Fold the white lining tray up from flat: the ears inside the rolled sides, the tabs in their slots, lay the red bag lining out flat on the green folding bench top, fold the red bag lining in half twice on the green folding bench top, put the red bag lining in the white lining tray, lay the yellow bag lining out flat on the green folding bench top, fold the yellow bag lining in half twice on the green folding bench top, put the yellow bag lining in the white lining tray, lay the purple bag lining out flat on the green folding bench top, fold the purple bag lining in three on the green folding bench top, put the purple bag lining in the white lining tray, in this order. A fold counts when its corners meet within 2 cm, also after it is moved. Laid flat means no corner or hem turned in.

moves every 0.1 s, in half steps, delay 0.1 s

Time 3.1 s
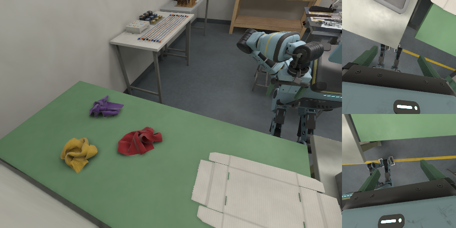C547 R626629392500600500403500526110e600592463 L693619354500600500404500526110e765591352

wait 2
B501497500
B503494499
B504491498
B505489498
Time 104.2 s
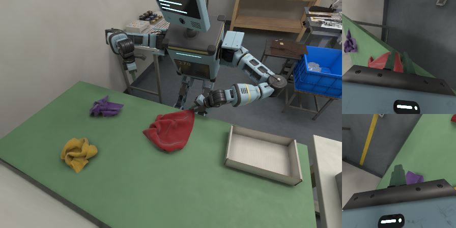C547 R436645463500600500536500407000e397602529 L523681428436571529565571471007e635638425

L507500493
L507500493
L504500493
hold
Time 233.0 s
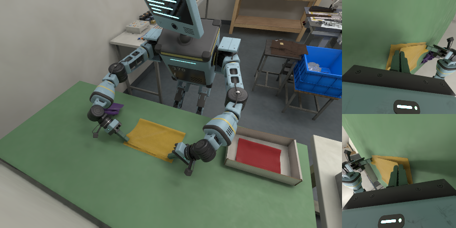C547 R433679370566567466440574530002e413631464 L489678345430567525438425524002e573631393

R496500493 L497502494500500497500
R495502489501502501500 L496504487
R492506486 L492504483502498496500
R492504486504502502500 L493504484
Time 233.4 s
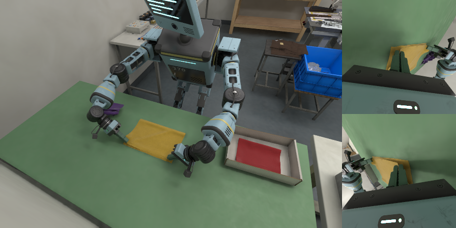C547 R433679369565567466440574530002e415631462 L488678344430567525437426524002e570631393

R497500491 L495500491500498497500
R502494496501500501516 L499496496499498499516
R497494500 L501492499
R493492504 L508492500
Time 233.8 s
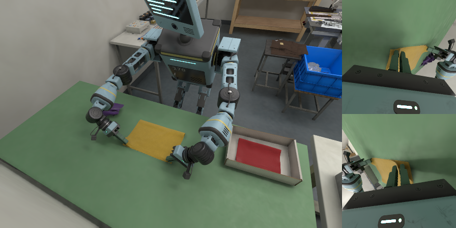C547 R432679367565568466440573532016e421631458 L487678342431568524436427523013e564631394

R481492515 L524494496
R468488525 L540490493
R467472526 L541470491
R473452520 L533452494
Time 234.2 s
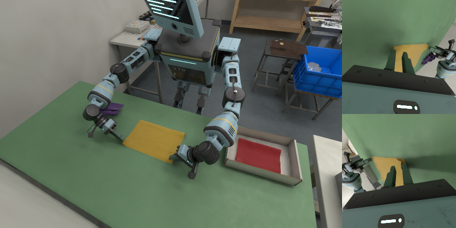C547 R426676371565568466440573532018e414629462 L494675341431568524435427523018e572629393

R481446515 L521448496
R488456508 L514456498e511472495
R497476503 L506476500
L501490499
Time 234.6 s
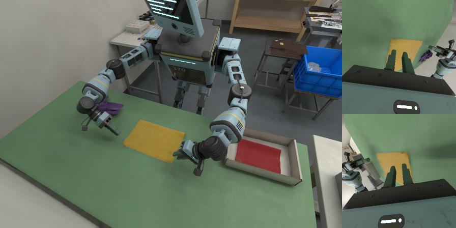C547 R424667373565568466440573532018e410625465 L497665340431568524436427523018e576624392

R500500500
hold
R500500500499498501482 L499500501497504500482
R506500503494492508500 L497498506484516501500
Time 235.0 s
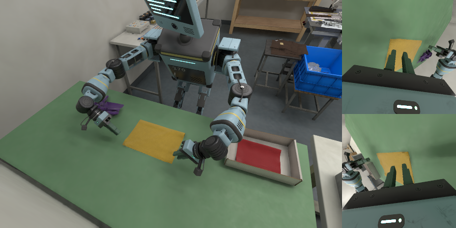C547 R424667373565568466439573531010e410625465 L497665340431569524436427524010e576624392

R513498505491484517500e491480508 L495496513467532500500
R517494506486474529500 L495494518448554500500
R522494509482466536500 L494494522434570500500
R524496511480460540500 L491496525431580499500e501472499
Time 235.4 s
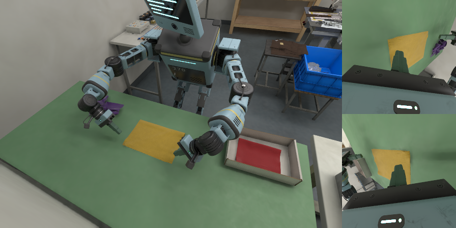C547 R426666374558575470425564516000e409621466 L496665343438575523449440561000e577622392

R522498512482458539500 L489498527434584497500
R525498509486456538500 L489500527435588495500
R524504511488456536500 L492502527439590494500
R527504511489454535500 L491504525446592493500
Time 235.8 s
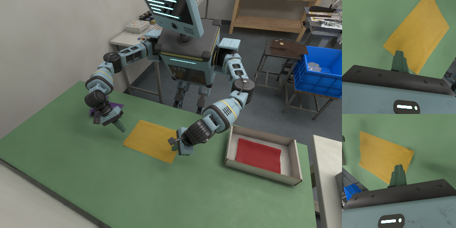C547 R432666377542588476410537478000e409614467 L494664349455588515509488599000e577617392

R524506511492454535500 L491506525449594490500e479484501
R525508509493454534500e520476486 L491508525454598489500e479478504
R525510509496452534500 L491508525455600487500
R524512511498450532500 L492510527462600486500
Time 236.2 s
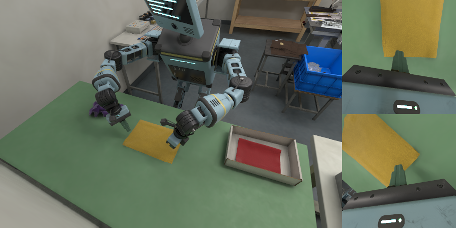C547 R438667379525595483417512446000e412610464 L492666355471595509572516567000e573614393

R527516511500450533500 L489514527468602484500
R524516511503450530500 L489518527471602481500e467492506
R524520511505450528500 L491520525475600479500e469492508
R522530509505454526500 L494526522481590482500e470502503
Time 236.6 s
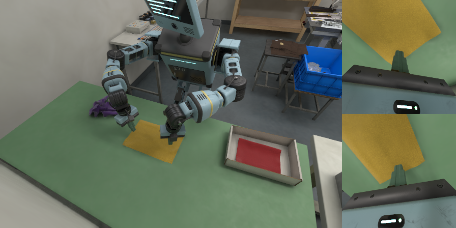C547 R443671381508599491442497418000e418608460 L490670361489599501599511496000e566613394

R520540506505462520500 L494540520486576483500e474508505
R510550505504478513500 L497552511492548488500
R504550502501492504500 L498552504496518496500
R500538500501496501500e506514495 L501538504
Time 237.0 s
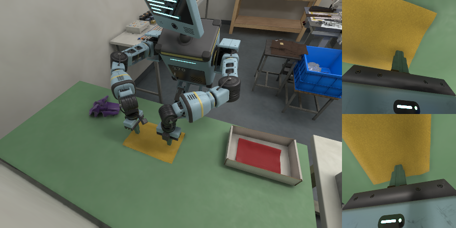C547 R446681383499600494459494409000e421612457 L489680363497600497591501459000e562616394

R497518494499494501500 L503518509501494499500
R496504482491478503500 L510504529504476499500
R494504470487458507500 L518504551507456496500
R495504463484444509500 L521504569506442497500e530488494
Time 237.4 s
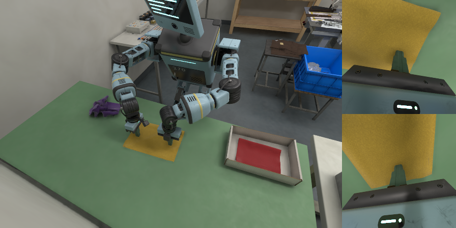C547 R445683379498599489475489404000e422613457 L491681369499600499597501474000e565617394

R500504462486438511500 L518502577504436499500e531484495
R507504463487434512500 L515502582501432499500e524488496
R515502466488434514500 L508502584501432499500e516486499
R529504473492434515500 L502502586501434499500e506488500
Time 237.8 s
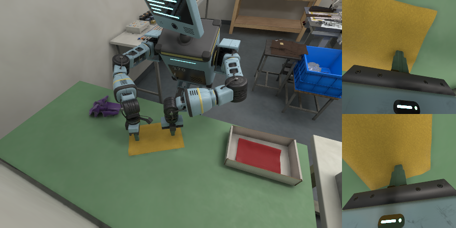C547 R447682372497598478523479405000e424614456 L494681386500600500598500522000e570613393

R542504477495436515500e527502485 L497502588501434499500e493488501
R553504483497436514500e529500484 L492502587501432499500e484488504
R560504488500436514500 L486502584500434500500e477488505
R568506499504434513500 L482500583500434500500e470492506
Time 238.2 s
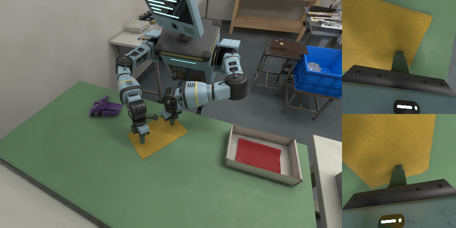C547 R457682368498597475566482427000e430614452 L492681405500600500576500566000e567611394

R572506506505436511500 L479500577500436500500e466492508
R563506509505448509500 L480500563501446501500e464494509
R548506510505464506500 L485500542501462499500e471494508
R527506505506480503500 L491500522501480499500
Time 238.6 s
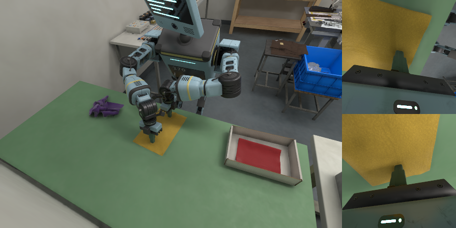C547 R469682370500597477588490454000e435615450 L489681418500600500547500588000e562609395

hold
hold
hold
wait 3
L500502497
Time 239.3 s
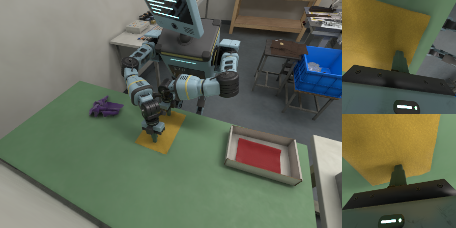C547 R471682370500598479591491459000e437615449 L488682419500600500543499590000e560609396

hold
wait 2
R504506516506500500500 L505502511
R508506531513502499500 L511502526
R513508551520502498500 L517504544
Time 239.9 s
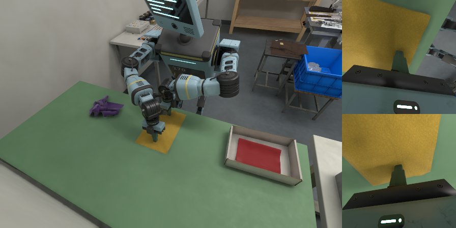C547 R471682372500598481591493460000e437615449 L489682421500600500543500591000e560609396

R515508566524502499500 L521504554499500501500
R516508570524500499500 L521504554
R517506561518502499500e486490508 L518502546e493494501
R510498540511502500500 L512496530
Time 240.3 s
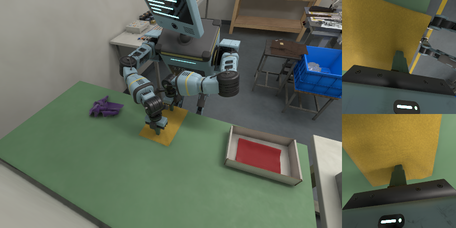C547 R475683386500600497591499458000e434613451 L494682432500600499542501591000e560608396

R505488523504500499540 L507486513501504501540
R501474530499500493540 L511474503504518507540
R500464550493500484540 L523466498507534516540
R499474578489500474540 L534474495506554527540e591504486
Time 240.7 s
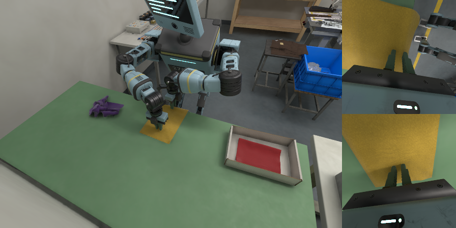C547 R475678394505600497591494458028e426610455 L497677434494600502554501584033e566606395

R500488596487500468536e392496578 L543488496505568534531e616518486
R500496610485500467500e390506593 L548496493500576538500e628532492
R501494615484500466500e395516605 L551496493496578542500e639538504
R502500613485498464500e408530609 L550498494492574544500e638538515
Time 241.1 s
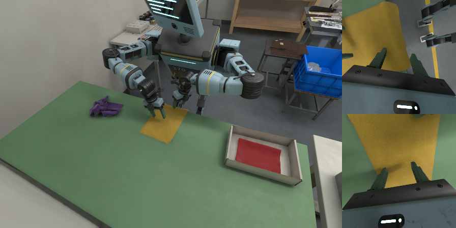C547 R475676416529595486586468460064e403611474 L506675432470595512587522545064e593612393

R501498606485498464500e420534611 L547496494487570545500
R501498600487500468500e436530610 L544498494483564543500
R500498593488500473500 L540498495482556542500
R500496588488498473500 L537496495480552540500
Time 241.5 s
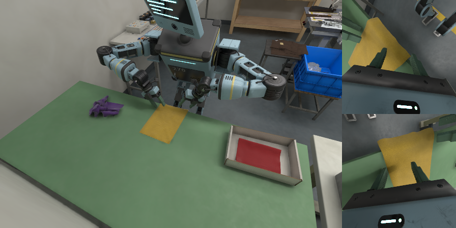C547 R476675438550583476576445466064e388617497 L516674431448583521585553499064e619619402

R499504581491498476500 L535502497482546536500
R501498565491500479500 L528498495484538532500
R502500540495500486500 L517498498488522519500
R500500514 L507500499496508507500
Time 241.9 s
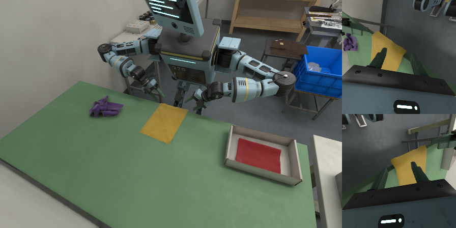C547 R476675452562573471567432470064e383623516 L522673430437573527567568471064e633623411

hold
hold
R500488494 L495486494
R496474484503500503460 L486474485500500497460
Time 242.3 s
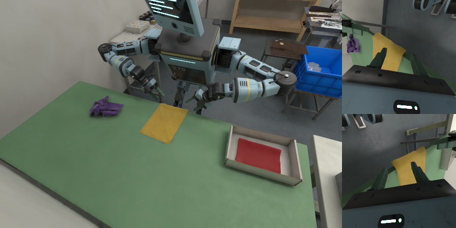C547 R476675452562573472566432470064e383623516 L522673430437573528567569471064e633623411

R489476450504500507460 L466476461497500491460
R483486417507502510460e513478430 L444488435496500487460
R479496399508502512460e521478414 L427498414496498487460e412484448
R476500390510502513500e529484412 L422502409495496486471e402480449
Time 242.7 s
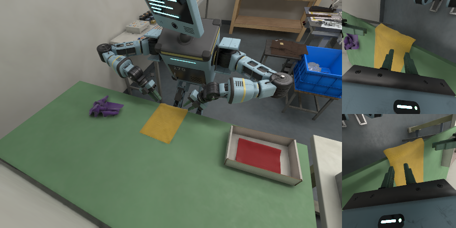C547 R472671436557578475571438466012e386618503 L511669417443578526572563470014e620620402

R476502390508502514500e531488416 L423504410493496484500e401484459
R476504390507504513500e539488416 L423506410493498484500e395490464
R475506389507504513500e543490418 L422508409495498486500e395492473
R476510396508504514500e546494424 L426512413495496486500
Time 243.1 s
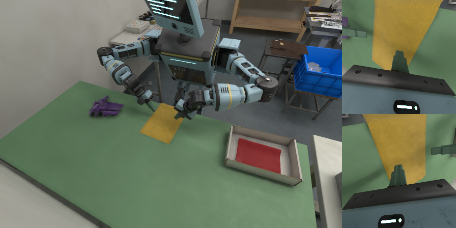C547 R467672412548585479576447462000e394616485 L494670398452585522579553469000e598617394

R482528420505502511500 L442528433495496489500
R489548447504502507500 L464548459496498493500
R494550476 L485550481
R497538491 L496540493
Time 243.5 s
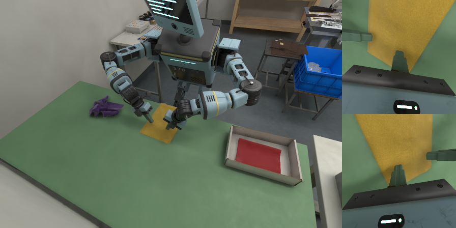C547 R465678400543588482578453459000e400618476 L486677388457588520582547469000e586619392

R497522497499500501500 L500520497500498500500
R497506494497498500500 L502508496500496500500
R497506491500496500500 L502508493499496499500
R497504491500496500500 L502504493499496499500
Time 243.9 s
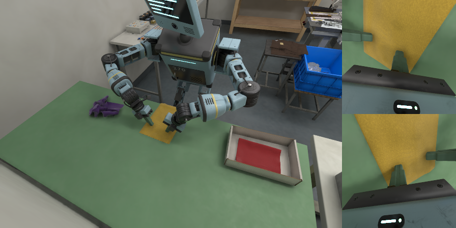C547 R464682399543588481579453460000e401621474 L485680388456588519583548470000e585622392

R500490500 L504490499
R503476511499500499540e491484511 L511476509501500501540
R509468544497500494540e474480533 L530470535503502506540e547482506
R513474578495498491540e457486560 L551476562504502510540e572486509
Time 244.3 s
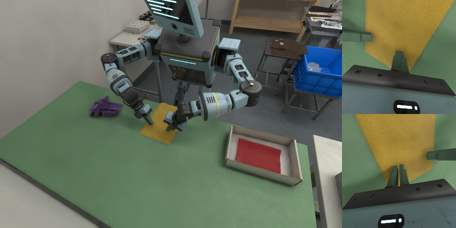C547 R465678402545587481578451462020e399619477 L488676390455587519582549471013e589620393

R517486602493498490540e450498578 L566484581504502513540e592498515
R519496614493500487529e449506589 L572494588505504514536e601508523
R522498617492500486500e453510593 L575496591507506516500e601510531
R522500617492498486500e462510594 L575498591507506516500e598512537
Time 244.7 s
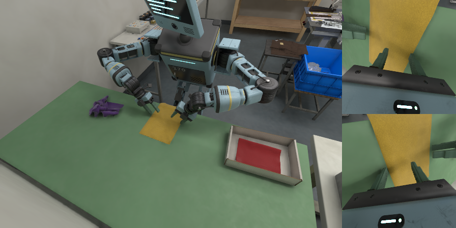C547 R469675426553581476574442465064e389619495 L503674408446581523576558471064e610620397

R522500617492498486500e469512595 L575498591505504514500e596516544
R521500615493498487500e476514597 L572498591505504514500e589512548
R517500594495498489500e484510582 L560498575504504513500
R512500565497498491500e491510558 L542498554503504509500
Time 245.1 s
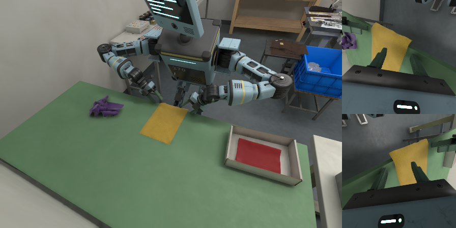C547 R473675449561575472568433470064e383622515 L518674427439574526568567470064e629622407

R506500533499500496500 L522500526
R503500511 L507500507501500501500
hold
hold
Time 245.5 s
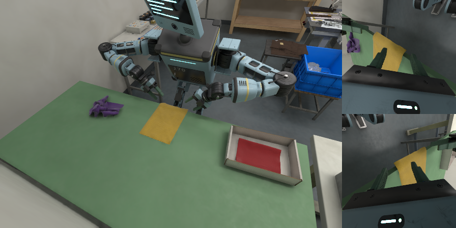C547 R474675454562573472567432470064e383623519 L521673430437573527567568471064e632623410

R504514496 L500514500
R511530495500498497500 L500530503501502501500
R519544491499500496500 L497544503503502503500
R524550485497500494500 L491550505501500504500
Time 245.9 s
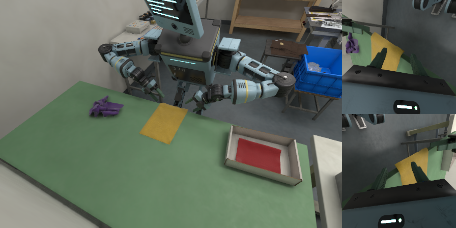C547 R476680453563572472566431470064e383626516 L521679430437572529566569471064e632626410

R535540478 L476542509501500504500
R537524476499500499489 L461524512501500501492
R530502480 L461504512
R520488489500502500476 L471490510500498500480
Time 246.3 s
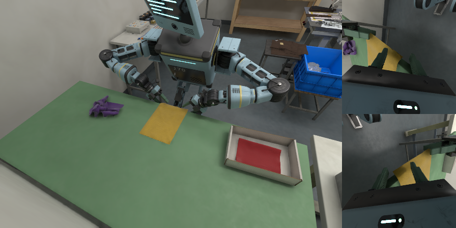C547 R483686449565571471564429471053e385630508 L515685432436571529565571471056e627629406

R510482499 L488484508
R500482503499500501481 L500482506499500501481
R494486503 L506486500
R493494501500500500478 L506490495500500500474e506486503
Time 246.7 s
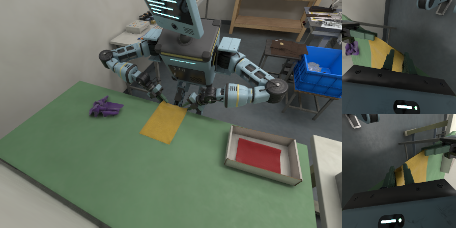C547 R485682448564571471565429471020e386629505 L513681434435570529564571471023e623629404

R490498501 L506496492
R490500501 L507500493
R490502501 L507502493
R490502501 L509500492
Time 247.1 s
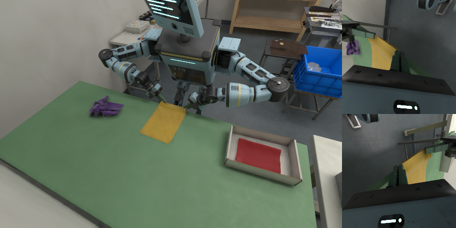C547 R483682448565570471564429471002e385628507 L514681433435570529564571471002e625627405

hold
hold
hold
R490490498509512489500 L503492492514488500500
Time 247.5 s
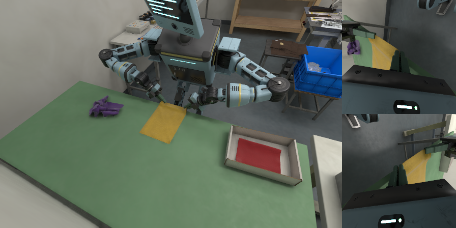C547 R483682448565570471564428472002e385629507 L514680433434569529563572471002e625627405

R490478493519524474500e495496527 L500478486532476502500
R488460481534536457500e493494531 L494460476554464502500
R482446470545544443500 L488448464571456502500
R477440461553546436500 L483442456581454501500
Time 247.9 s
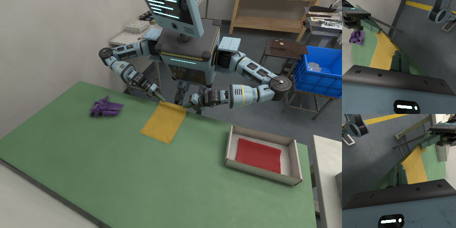C547 R482674444577556468532424443002e384629513 L512673429425555536563576514002e629629408

R473438454556544437500 L482440449585456500500
R468434445558542437500 L478436439588458497500
R464434438563538438500 L475436430588462494500
R460434428568534438500 L470434421591468488500e479526489
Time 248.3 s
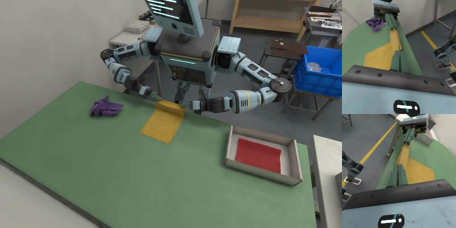C547 R476661432587533463480454414002e384634515 L506659417414532541552546572002e629632408

R457436420572530440500e509532475 L466438414592472484500e468540486
R456452418577528447500e515542466 L466456411590474476500e457542483
R456476421582526456500e515530458 L466478414586474466500e450538482
R458498424586526466500e511496451 L467500418581474454500e448518477
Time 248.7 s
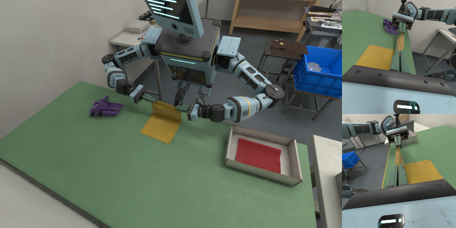C547 R468651415589521459456517412002e387640507 L498650400411520541538483591002e620641405

R461514427588526474500 L470516421576476450500e448488472
R462526431590528484500e512464442 L474528426571474444500
R464538435589528490500 L477538431565470438500
R468544442584532495500 L479542437557468438500
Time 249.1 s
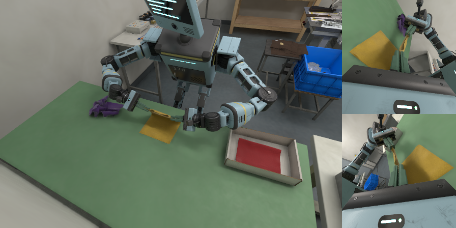C547 R462656400585534460449570451002e390634495 L492655385414534539504430571002e608636398

R472546450576532502500 L483546444548468441500
R476538463559526505500 L490540457534474451500
R479530475544520505500 L495530469524480464500e464464488
R486518488524512505500 L501516480512488478500e480476494
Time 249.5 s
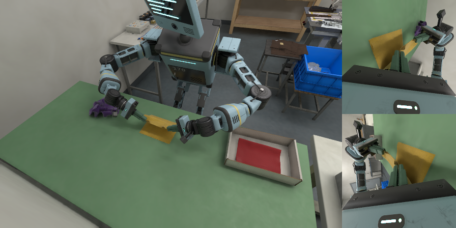C547 R458664392578552464443582495002e394627485 L488663376422551536467418546002e598628394

R489506497510506505500 L503506489505494490500e497490500
L507502493
hold
hold
